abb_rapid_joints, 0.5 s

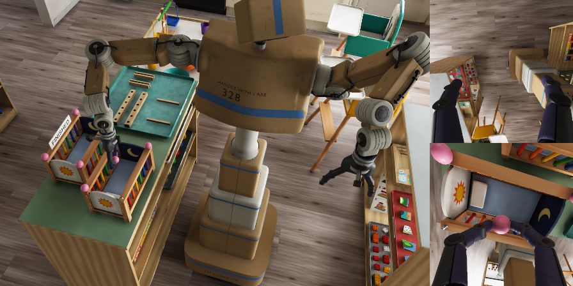R joints 73 79 -93 105 -71 -8 -79, 279 -489 240, 0 0 -100, -97 -25 0, 25, tips 0 -21 146, 0 20 146. L joints -18 147 15 120 -47 37 -118, 324 373 482, 0 0 -100, 0 -100 0, 126, tips 0 75 146, 0 -74 147. Torso joints 725. Base. Camera 1073 122 1439, -63 -15 -76, -28 96 4
T_ROB_R: MoveAbsJ [72.8,78.7,-92.9,105.1,-71.3,-8.3,-79.4], vmax, fine, tool0;
T_ROB_R: g_MoveTo 24.5;
T_ROB_R: Set_thumb [0.0,-20.9,145.6];
T_ROB_R: Set_index [0.0,20.3,145.9];
T_ROB_L: MoveAbsJ [-18.5,146.6,14.9,119.7,-47.3,37.0,-117.7], vmax, fine, tool0;
T_ROB_L: g_MoveTo 126.1;
T_ROB_L: Set_thumb [0.0,74.5,146.0];
T_ROB_L: Set_index [0.0,-74.1,146.5];
Set_torso [725.1];
Set_base [0.0,0.0,0.0];

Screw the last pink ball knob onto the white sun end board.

T_ROB_R: MoveAbsJ [81.0,55.5,-97.9,87.3,-74.2,-4.3,-102.6], vmax, fine, tool0;
T_ROB_R: g_MoveTo 10.1;
T_ROB_R: Set_thumb [0.0,-4.6,139.4];
T_ROB_R: Set_index [0.0,-4.1,136.0];
T_ROB_L: MoveAbsJ [-18.3,146.4,14.8,120.0,-47.3,36.9,-117.7], vmax, fine, tool0;
Set_base [0.2,0.0,0.0];
